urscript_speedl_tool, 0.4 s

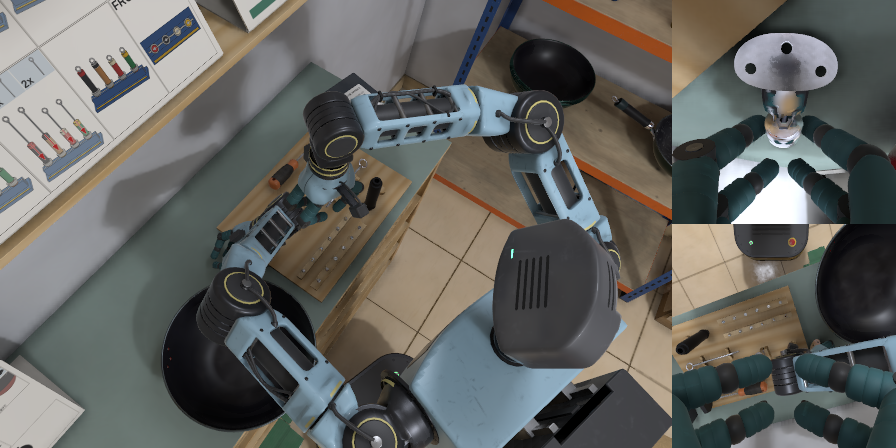R 40 719 403, 0 100 0, -80 0 -60, 13, tips 19 -15 109, 19 15 109, -19 15 109, -19 -15 109. L -169 1044 439, -65 74 -19, 28 -1 -96, 22, tips 18 18 134, 19 -19 134, -19 -11 131, -19 11 131. Base. Camera 1090, 8 88 46, 100 -9 0

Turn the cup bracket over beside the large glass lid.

speedl(in_tool([-0.001, -0.001, 0.000, 0.00, 0.00, 0.00]), a=5) # right
rq_move(226) # right
set_thumb([0.000, 0.000, 0.000]) # right
set_index([0.000, 0.000, 0.000]) # right
set_middle([0.000, 0.000, 0.000]) # right
set_ring([0.000, 0.000, 0.000]) # right
speedl(in_tool([0.019, -0.001, 0.014, 0.00, 0.00, 0.00]), a=5) # left
rq_move(240) # left
set_thumb([0.000, 0.000, 0.000]) # left
set_index([0.000, 0.000, 0.000]) # left
set_middle([0.000, 0.000, 0.000]) # left
set_ring([0.000, 0.000, 0.000]) # left
set_base([0.000, 0.000, 0.000])
